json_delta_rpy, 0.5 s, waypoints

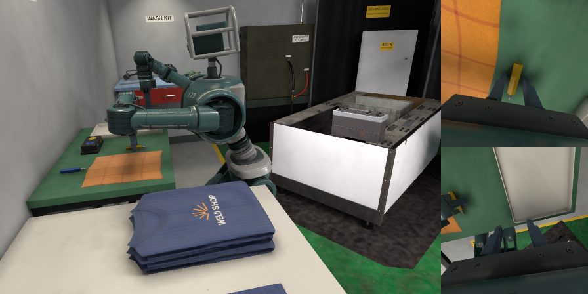R 299 -242 149, 0 -2 -100, -1 -100 2, 50. L 369 -56 12, 0 -1 -100, 0 -100 1, 35. Base. Camera 228 1164 455, -17 -91 -36, -98 20 -4

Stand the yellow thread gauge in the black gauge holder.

{"right": {"position": {"x": 0.1, "y": 0.0, "z": -0.2}}, "left": {"position": {"x": 10.5, "y": 1.0, "z": 11.3}, "rotation": {"roll": 0.2, "pitch": 17.9, "yaw": 0.1}}, "base": {"forward": 0.0, "left": 0.1, "turn_left": 0.0}}
